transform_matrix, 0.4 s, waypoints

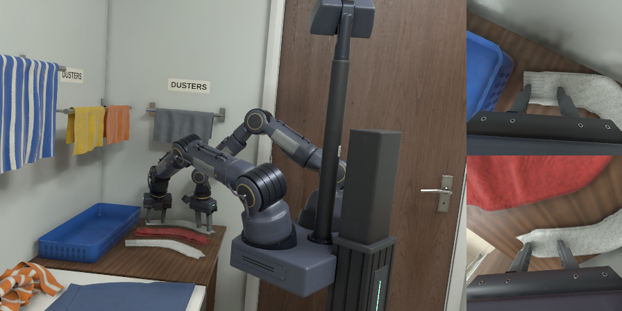R 552 -65 20, 2 -17 -98, 100 8 1, 46. L 728 46 21, 29 -18 -94, -52 -85 0, 46. Base. Camera -678 1130 552, 67 -73 -13, -73 -68 8
right matrix: -0.078 0.997 0.020 0.552 0.981 0.081 -0.174 -0.065 -0.175 0.006 -0.985 0.020; gripper: 0.046
left matrix: 0.800 -0.524 0.293 0.728 -0.491 -0.852 -0.184 0.046 0.346 0.003 -0.938 0.021; gripper: 0.046
base: 0.000 0.000 0.000

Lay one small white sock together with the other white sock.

right matrix: -0.078 0.997 0.020 0.552 0.982 0.081 -0.173 -0.065 -0.174 0.006 -0.985 0.014
left matrix: 0.799 -0.524 0.293 0.729 -0.491 -0.852 -0.183 0.045 0.346 0.002 -0.938 0.015
